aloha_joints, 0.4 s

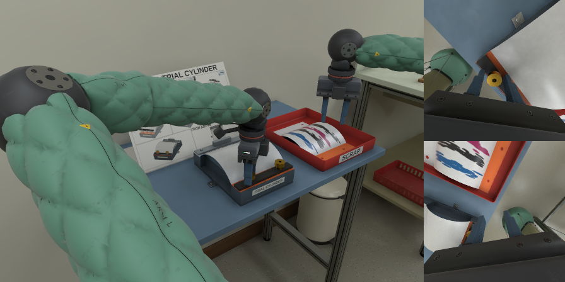R joints 131 72 -115 118 -73 97 99, 621 -436 186, -1 0 -100, -82 -57 1, 41. L joints 116 11 -111 101 -67 71 117, 672 -159 78, 0 0 -100, 58 -82 0, 41. Torso joints 525. Base. Camera 150 355 597, 70 -52 -49, -60 -80 -2
[2.024, 0.195, -1.935, 1.768, -1.168, 1.238, 2.040, 0.38, 2.283, 1.259, -2.015, 2.053, -1.279, 1.690, 1.729, 0.37, 0.525, 0.000, 0.000, 0.000]

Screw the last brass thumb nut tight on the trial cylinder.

[1.992, 0.205, -1.904, 1.769, -1.199, 1.269, 1.734, 0.14, 2.281, 1.259, -2.016, 2.055, -1.282, 1.687, 1.730, 0.37, 0.528, 0.000, 0.000, 0.000]
